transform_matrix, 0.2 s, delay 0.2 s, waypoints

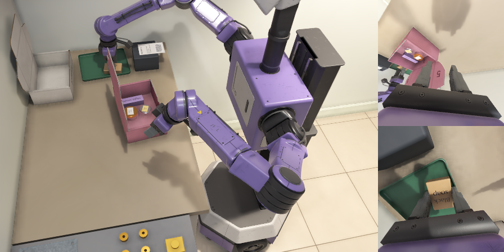R 580 -412 28, 0 0 -100, 16 99 0, 51. L 462 102 183, 42 -36 -83, 67 74 1, 44. Base. Camera 526 818 1047, -16 -62 -77, -98 20 4
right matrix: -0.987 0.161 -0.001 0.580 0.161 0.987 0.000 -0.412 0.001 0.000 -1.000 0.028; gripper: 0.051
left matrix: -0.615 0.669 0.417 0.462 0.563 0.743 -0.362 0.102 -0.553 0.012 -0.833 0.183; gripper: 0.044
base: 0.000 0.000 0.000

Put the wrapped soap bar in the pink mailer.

right matrix: -0.986 0.166 0.001 0.577 0.166 0.986 -0.005 -0.407 -0.001 -0.005 -1.000 0.081; gripper: 0.046
left matrix: -0.619 0.663 0.421 0.463 0.559 0.749 -0.356 0.102 -0.551 0.015 -0.835 0.183
base: 0.000 0.000 0.001
